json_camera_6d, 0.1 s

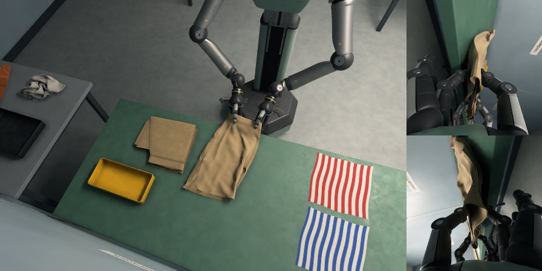R 171 -78 1438, -10 98 -17, 16 19 97, 1, tips 0 -13 144, 23 78 145, 0 6 143, -23 84 143. L 282 -47 1408, -48 87 -8, -22 -20 -95, 2, tips 0 12 144, 23 -78 145, 0 -7 144, -23 -82 143. Base. Camera 1280, -10 -47 -88
{"right": {"position": [0.171, -0.078, 1.438], "rotation": [-0.982, -0.068, 0.176, 0.160, 0.187, 0.969], "gripper": 0.001, "thumb": [0.000, -0.013, 0.144], "index": [0.023, 0.078, 0.145], "middle": [0.000, 0.006, 0.143], "ring": [-0.023, 0.084, 0.143]}, "left": {"position": [0.282, -0.047, 1.408], "rotation": [0.850, 0.441, -0.288, -0.219, -0.202, -0.955], "gripper": 0.002, "thumb": [0.000, 0.012, 0.144], "index": [0.023, -0.078, 0.145], "middle": [0.000, -0.007, 0.144], "ring": [-0.023, -0.082, 0.143]}, "base": [0.000, 0.000, 0.000]}

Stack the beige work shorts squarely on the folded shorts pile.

{"right": {"position": [0.165, -0.088, 1.398], "rotation": [-0.978, -0.055, 0.202, 0.192, 0.149, 0.970], "gripper": 0.000, "thumb": [0.000, 0.012, 0.130], "index": [0.023, 0.078, 0.145], "middle": [0.000, -0.026, 0.123], "ring": [-0.023, 0.083, 0.143]}, "left": {"position": [0.275, -0.058, 1.369], "rotation": [0.852, 0.452, -0.264, -0.217, -0.154, -0.964], "gripper": 0.000, "thumb": [0.000, -0.012, 0.130], "index": [0.023, -0.078, 0.145], "middle": [0.000, 0.026, 0.122], "ring": [-0.023, -0.081, 0.144]}, "base": [0.000, 0.000, 0.000]}
